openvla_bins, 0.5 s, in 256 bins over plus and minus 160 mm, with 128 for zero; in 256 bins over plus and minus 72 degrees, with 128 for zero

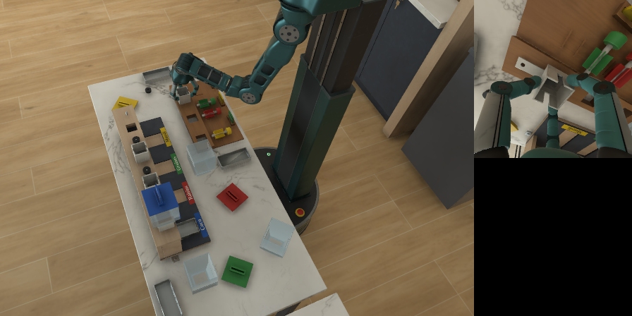R -232 -281 1707, -6 55 83, 39 78 -48, 51, tips 0 -30 152, 30 17 152, -31 18 152. Base. Camera 1347, 6 -55 -83

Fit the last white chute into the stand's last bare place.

127 117 106 128 128 128 62 128 128 128 128 129 128 128 129 128 128 128 128
